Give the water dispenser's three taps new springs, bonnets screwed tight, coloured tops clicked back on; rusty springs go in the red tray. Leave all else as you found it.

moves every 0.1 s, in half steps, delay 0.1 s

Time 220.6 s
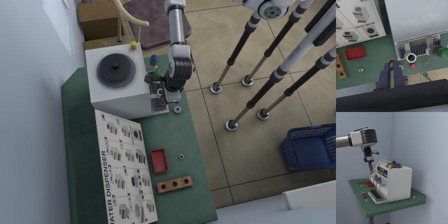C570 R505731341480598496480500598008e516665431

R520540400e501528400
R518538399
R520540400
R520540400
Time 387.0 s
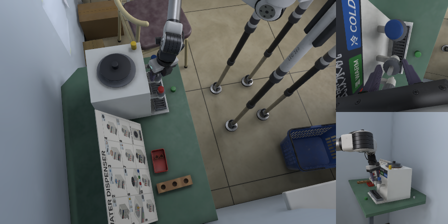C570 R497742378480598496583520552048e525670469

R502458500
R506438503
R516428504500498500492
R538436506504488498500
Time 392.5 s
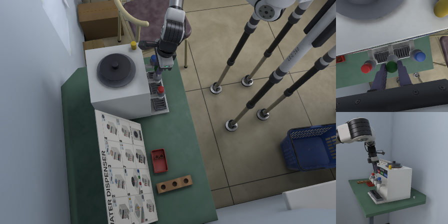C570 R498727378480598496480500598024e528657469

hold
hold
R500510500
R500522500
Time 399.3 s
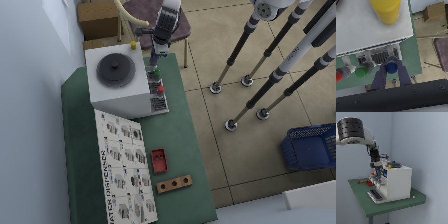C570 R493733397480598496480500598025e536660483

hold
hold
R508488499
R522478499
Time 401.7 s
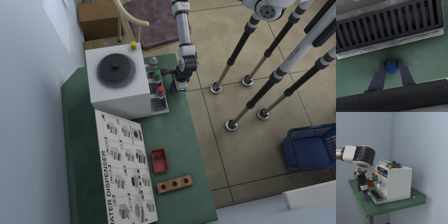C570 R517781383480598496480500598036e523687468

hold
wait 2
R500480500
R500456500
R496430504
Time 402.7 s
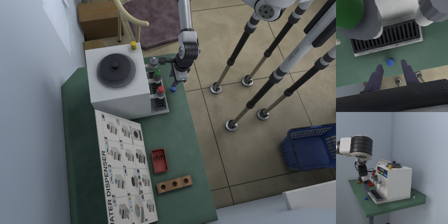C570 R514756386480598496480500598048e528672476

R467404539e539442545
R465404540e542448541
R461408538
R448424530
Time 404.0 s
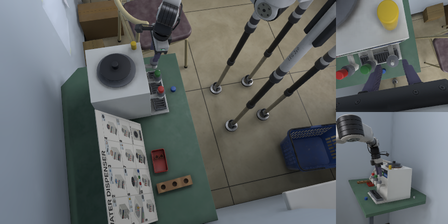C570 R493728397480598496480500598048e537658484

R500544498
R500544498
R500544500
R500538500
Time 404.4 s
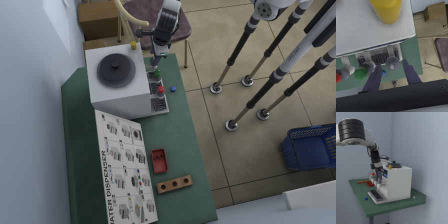C570 R493737396480598496480500598048e535663483

R500524500
R500512500
hold
hold
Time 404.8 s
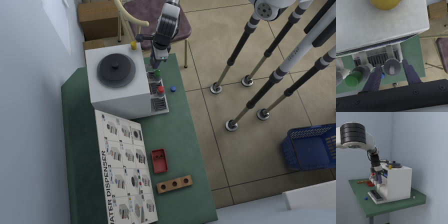C570 R493742397480598496480500598048e534665483

R500500500500500500476
hold
hold
hold
hold
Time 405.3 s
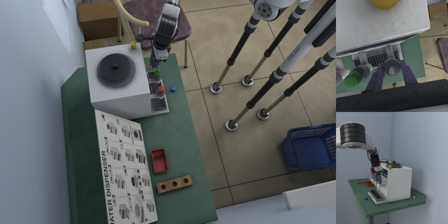C570 R493742397480598496480500598036e534665483

hold
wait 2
R500500500506464501500
R500500500514426502500
R500500500520410504500
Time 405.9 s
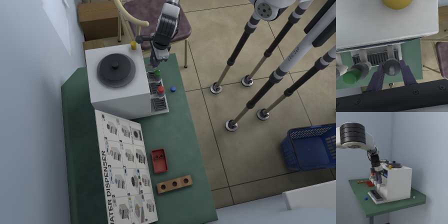C570 R493742397480598495456496590036e535664484

R500500500520416504510
R500500500514446504500
R500500500508478503500
hold
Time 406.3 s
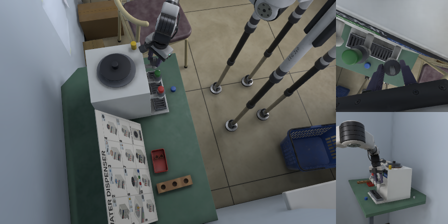C570 R493742397481598494425489565036e535663483

hold
hold
R500500500500508500500
R500500500492546499500
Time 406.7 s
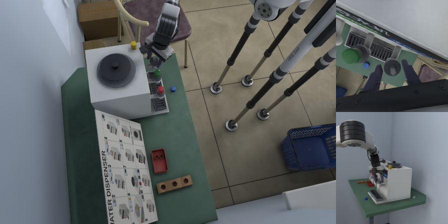C570 R493742397480598496426488566046e534663483

R500500500482586498500
R500500500478606496500
R500500502476612495500e500518504
R500500500476612495500
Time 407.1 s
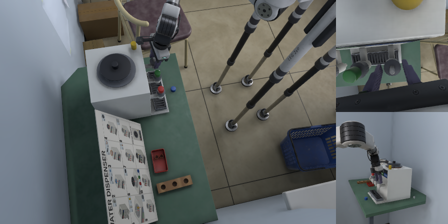C570 R493742397480598496476499597046e534664483

R500500500476612495500
R500500500478612496500
R500500500478612496500
R500500500476610495500
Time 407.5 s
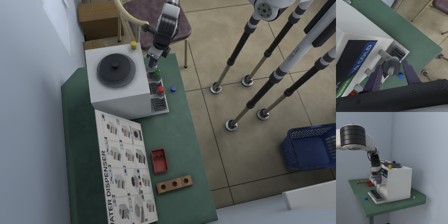C570 R493742397480598496563516576046e534667484

R500500500476610497500e500520504
R500500500478612496500
R500500500478612496500
R500502500476612495500
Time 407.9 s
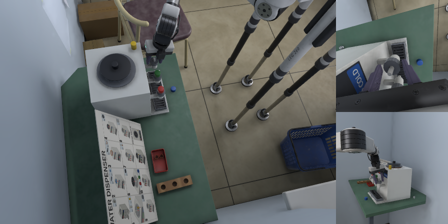C570 R493742397480598496597520513046e534670484

R500500500476612497500
R500500500478612496500
R500500500478610496500
R500500500476610495500e500526502
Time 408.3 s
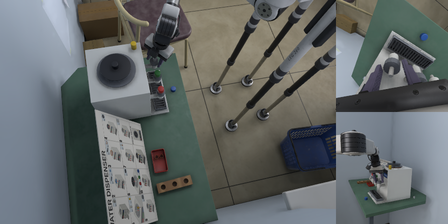C570 R493742397480598496569511428046e534674485

R500500500476612497500
R500500500478612496500
R500500500478612496500
R500500500478612496500
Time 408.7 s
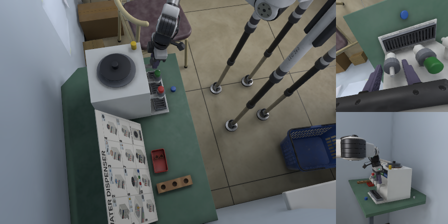C570 R493742397480598496505497400046e534677485

R500500500476610495500
R500500500476610495500
R500502500480604496500
R500500500488566499500
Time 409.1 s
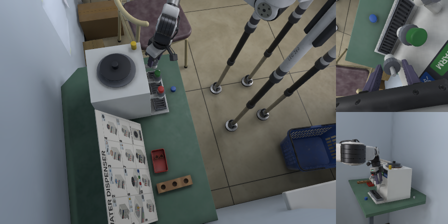C570 R493742397480598496425482436046e534683486

R500500500496526500500
hold
R500500500500500500478
hold
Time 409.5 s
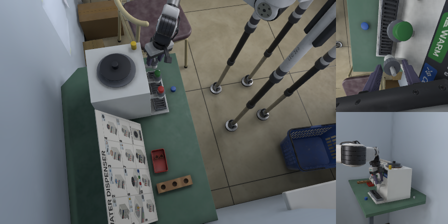C570 R493742397480598496418481446046e534683486

hold
hold
R498500498500492500500
R498500498508454501500
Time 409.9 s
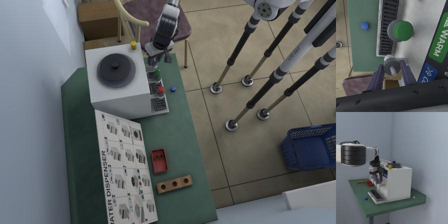C570 R493742397480598496419481444037e534683486

R498500498518412504500e500490502
R498500500521392506500
R498500500522388504500
R500502500524388505500
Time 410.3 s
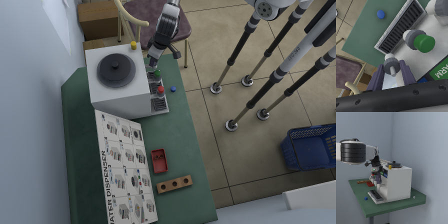C570 R493741397480598495476490403036e534680486

R500502498524386505500
R500502500524386505500
R500500500524388505500
R500500500525388507500
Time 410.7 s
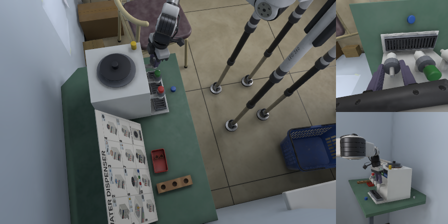C570 R493742397481598494546504411035e534676486

R498498500527388509500
R498500500525388509500
R498500500525388507500e498484496
R498500500525388509500
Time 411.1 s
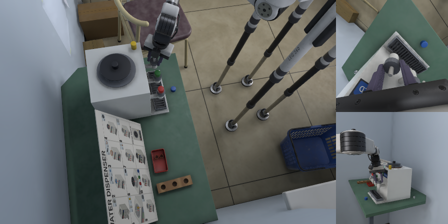C570 R493741397481598495595517474036e534672485

R498502500523388509500
R498502500521388508500
R498502500521388508500
R498502500523388507500
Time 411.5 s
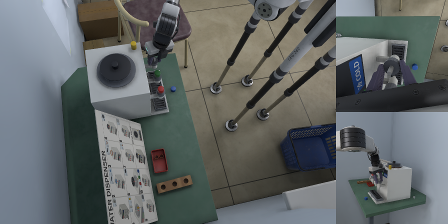C570 R493741397480598495576518563036e534668484

R498502500524390505500
R498502500522390504500
R498502500522388504500
R498502500524388505500
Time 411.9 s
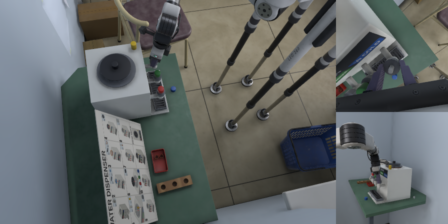C570 R493741397480598495505506600035e535665484

R498504500524388505500e498496496
R498504500524388505500
R498502500524396505511
R498500500517434506500
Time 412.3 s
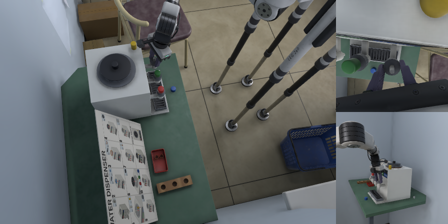C570 R493741397481598494439493579035e535664484

R498500498507474505500
hold
hold
R500500502
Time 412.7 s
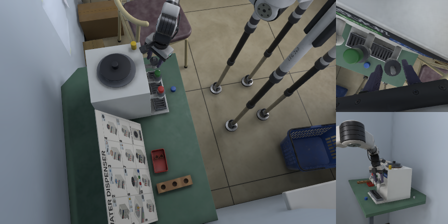C570 R493741396480598495424488564046e535663483

hold
hold
hold
R500500500492546497500
R500500500482590496500
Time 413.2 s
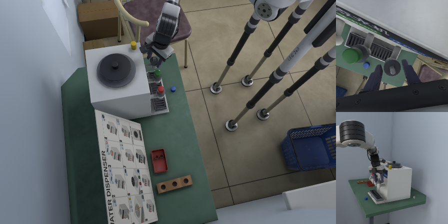C570 R493741397480598496433489573046e535663483

R500500500478610496500
R500500500476612495500
R500500500476612495500e500514504
R500500500476612495500
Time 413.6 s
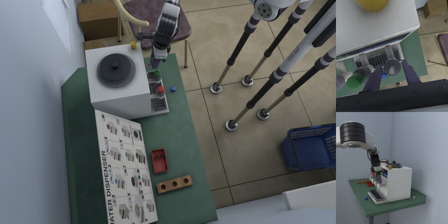C570 R493741397480598495497504600046e535664483

R500500500478612496500
R500500500478610496500e498516502
R500500500478610497500
R500502500476612497500
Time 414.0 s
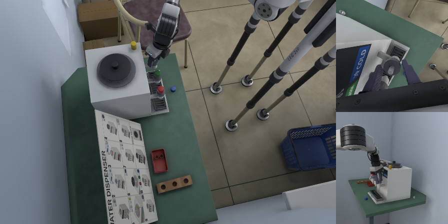C570 R493741397480598496577519561046e534668484

R500500500476612495500
R500500500476612495500
R500500500478612496500
R500500500478610496500
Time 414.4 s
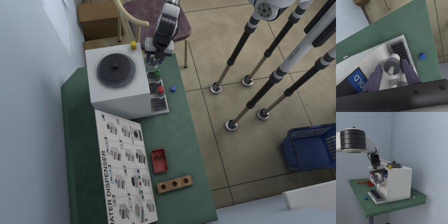C570 R493741397480598496598520492046e534670484

R500500500476610495500e501522506
R500500500476612497500
R500500500478612496500
R500500500478612496500
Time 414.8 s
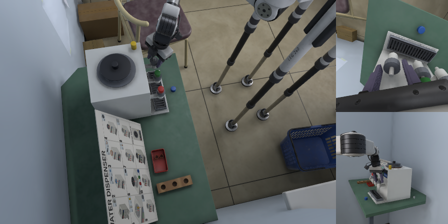C570 R493741397480598496553507415046e534674485

R500502500476612495500
R500500500476612495500
R500500500478610496500e498526500
R500500500478610496500
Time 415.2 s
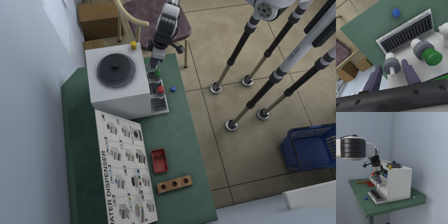C570 R493741397480598496474491404046e534679486

R500500498478612496500
R500502500478604496500
R500500500486566498500
R500500500496526500500
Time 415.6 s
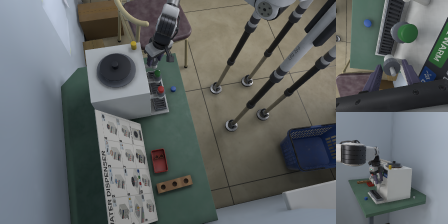C570 R493742397480598495421481441046e534683486

hold
R500500500500500500483
hold
hold
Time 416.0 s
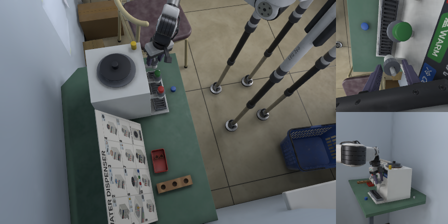C570 R493741397480598496418481446041e534683486

hold
hold
hold
R498500498502492500500
R498500498510454503500
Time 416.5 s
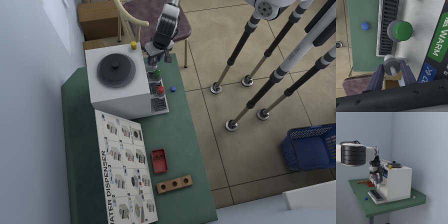C570 R493741397480598496419481444037e534683485

R498500498518412504500
R498500500522392504490
R498500500522388504500
R500500498522386504500
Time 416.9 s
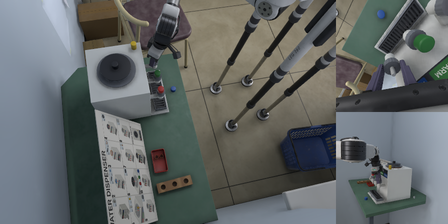C570 R493741397480598496476491403036e534678485

R500500498524386505500e500482498
R500500500524388505500
R500500500524388505500
R500500500526388505500
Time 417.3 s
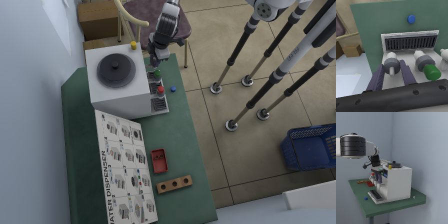C570 R493741397480598495546504411036e534676486

R500500500525388507500
R500502500525388507500
R500502500525388507500
R498502500525388509500
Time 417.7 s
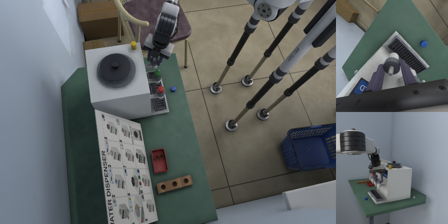C570 R493741397481598495597518484037e534670484

R498502500523388509500
R498502500523388509500
R498502500523388509500
R498502500521388506500
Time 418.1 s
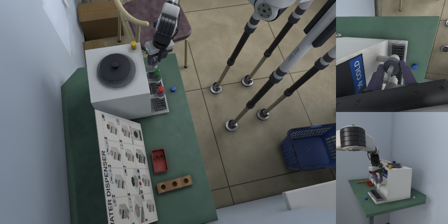C570 R493741397480598496576518563037e534667484

R498502500522388504500
R496502500524388505500e498496498
R496502500524390505500
R496502500524390505500
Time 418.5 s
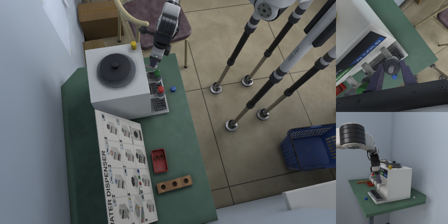C570 R493741397480598496515508599036e535665484

R496500500524388505500
R498500500524388505500
R498498500523396507510
R498498498515434506500
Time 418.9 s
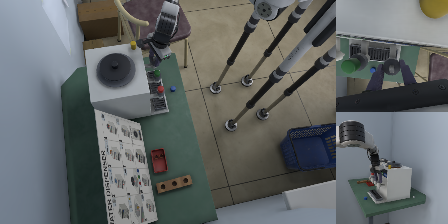C570 R493741397481598494432491573036e535663484

R498500498508474503500
hold
hold
hold
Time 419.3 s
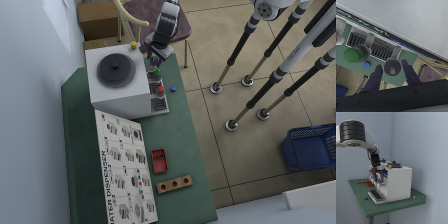C570 R493741396480598495424488564046e535663483

R500500502500508502500
R500500502492546499500
R500500500482586496500
R500500500478608496500e499516506
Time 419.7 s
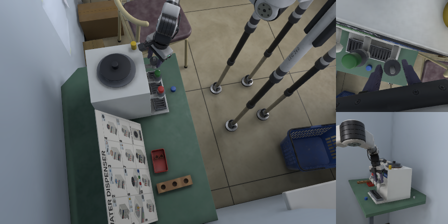C570 R493741397480598496448493585046e535663483

R500500500476612495500
R500500500476612495500
R500500500478610496500
R500500500478612496500
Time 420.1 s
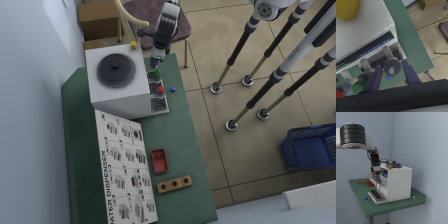C570 R493741397480598496527510596046e534666484

R500500500478612497500
R500500500476612497500
R500500500476610495500
R500500500476610495500
